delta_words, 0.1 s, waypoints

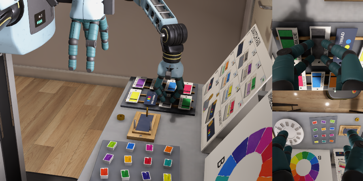R -92 292 768, 0 100 0, 16 0 99, 112, tips 19 -66 131, 19 66 131, -19 66 131, -19 -66 131. L 128 579 1136, -1 100 0, -98 -1 20, 13, tips 19 14 131, 19 -15 131, -19 -14 131, -19 14 131. Base. Camera 611, 1 44 90, 100 -3 0

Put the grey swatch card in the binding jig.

R right 0 tipaway 0 L right 2 up 8 away 2 tipaway 0 open 25t500516500i500484500m500484500r500517500 B500500500
